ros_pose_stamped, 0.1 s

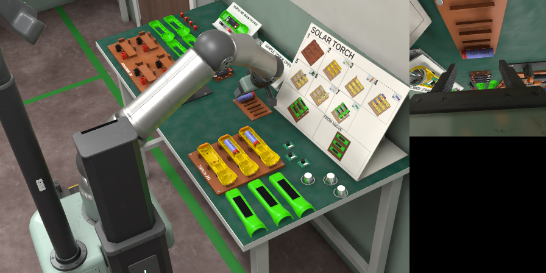R 336 -570 55, 64 1 -77, -2 100 0, 76. Camera -1019 140 1206, 70 -28 -66, -44 -90 -9
pose: {position: {x: 0.3357, y: -0.5696, z: 0.0552}, orientation: {x: -0.011, y: 0.940, z: 0.003, w: 0.341}}
gripper: {position: 0.0758}

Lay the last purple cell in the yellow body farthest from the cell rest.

pose: {position: {x: 0.3354, y: -0.5686, z: 0.0432}, orientation: {x: -0.007, y: 0.940, z: 0.001, w: 0.341}}
